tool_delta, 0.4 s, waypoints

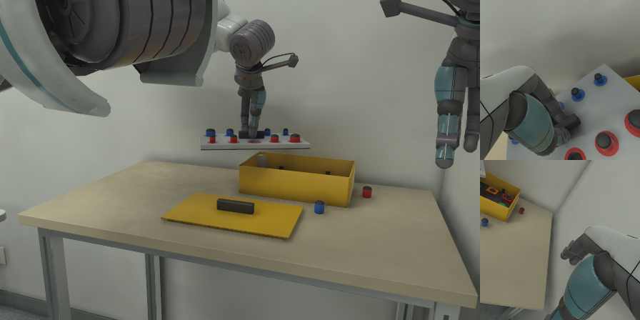R 309 114 544, 0 100 0, 58 0 81, 119, tips 21 -14 152, 30 130 154, 6 130 155. L 36 182 1035, -1 100 0, 9 0 -100, 8, tips 22 -43 152, 28 -71 154, 6 -71 154. Base. Camera 351, 0 25 97, 100 -2 0

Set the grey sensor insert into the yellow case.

R500500500500500500500 L626511524501501546492t502473489i500517493m501510496 B500500500
